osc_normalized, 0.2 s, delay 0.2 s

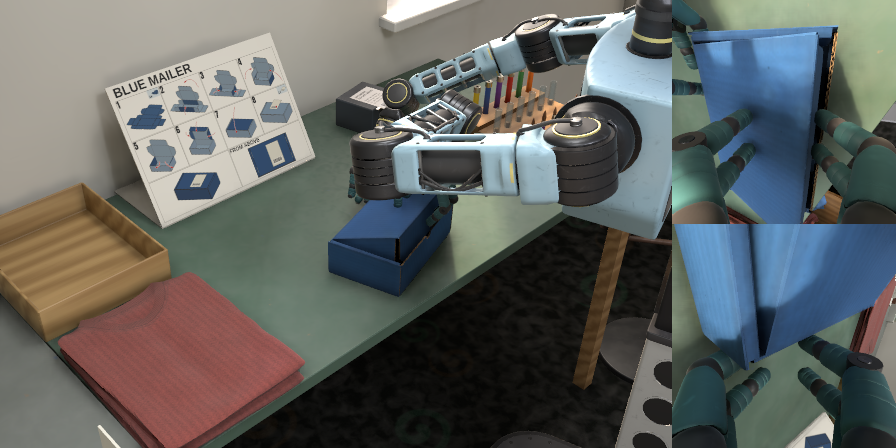R 553 -75 854, 0 71 -71, -1 71 71, 25, tips 19 -21 131, 19 20 131, -19 21 131, -19 -21 131. L 408 -31 907, 27 0 -96, -96 -1 -27, 53, tips 18 34 131, 19 -36 131, -19 -36 132, -19 34 132. Base. Camera -128 1197 1807, 41 -70 -58, -86 -51 0

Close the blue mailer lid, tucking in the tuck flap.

[0.000, 0.000, 0.000, 0.000, 0.000, 0.000, 0.56, 0.000, 0.000, 0.000, 0.000, 0.000, 0.000, 0.000, 0.000, 0.000, 0.000, 0.000, 0.000, -0.035, 0.005, -0.040, 0.002, 0.162, 0.011, 0.37, 0.000, -0.006, -0.006, 0.000, 0.018, -0.006, 0.000, 0.012, -0.008, 0.000, -0.019, -0.007, 0.000, 0.000, 0.000]
